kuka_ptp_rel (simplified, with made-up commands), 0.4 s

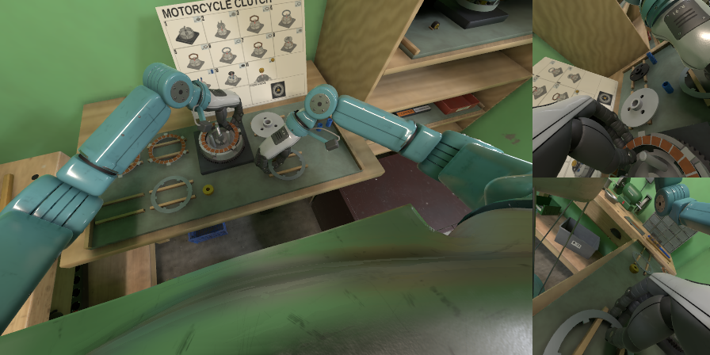R joints 40 41 -50 104 83 -68 -51, 393 -121 28, 0 7 -100, -5 100 7, 13, tips 15 33 125, 24 61 125, 6 60 126. L joints 58 10 -57 78 53 -63 -8, 535 -45 80, 4 -4 -100, -50 87 -6, 7, tips 15 -34 125, 23 -56 125, 6 -56 126. Torso joints 355. Base. Camera 113 -19 531, 44 -14 -89, -29 -96 0

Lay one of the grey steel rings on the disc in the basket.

R: GRIP(0.0)
R: SET_thumb({thumb_x 1.6, thumb_y 9.1, thumb_z -3.4})
R: SET_index({index_x -1.2, index_y -3.6, index_z -1.6})
R: SET_middle({middle_x -0.4, middle_y -4.0, middle_z -2.4})
L: PTP_REL {A1 0.00, A2 0.00, A3 -0.02, A4 0.05, A5 -0.03, A6 -0.01, A7 0.05}
L: GRIP(17.4)
L: SET_thumb({thumb_x -0.1, thumb_y 5.4, thumb_z -0.7})
L: SET_index({index_x -0.1, index_y -5.4, index_z 0.0})
L: SET_middle({middle_x 0.0, middle_y -6.5, middle_z -0.9})
